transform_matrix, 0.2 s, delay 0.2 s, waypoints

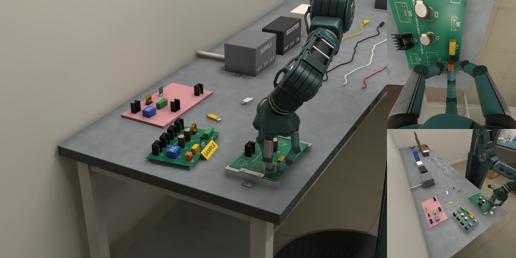R 184 350 44, 2 -2 -100, -75 66 -3, 8, tips 0 -15 153, 12 7 153, -8 4 152. Base. Camera -13 1522 763, 27 -84 -47, -96 -29 -4
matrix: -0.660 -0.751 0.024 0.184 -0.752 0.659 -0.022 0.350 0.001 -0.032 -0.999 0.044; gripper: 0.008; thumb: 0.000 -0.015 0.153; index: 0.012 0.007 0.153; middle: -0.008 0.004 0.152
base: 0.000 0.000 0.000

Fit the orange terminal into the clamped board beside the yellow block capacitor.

matrix: -0.658 -0.753 0.019 0.184 -0.753 0.658 -0.022 0.350 0.004 -0.028 -1.000 0.040; gripper: 0.000; thumb: 0.000 -0.009 0.150; index: 0.004 0.003 0.149; middle: -0.002 0.001 0.149
base: 0.000 0.000 -0.001
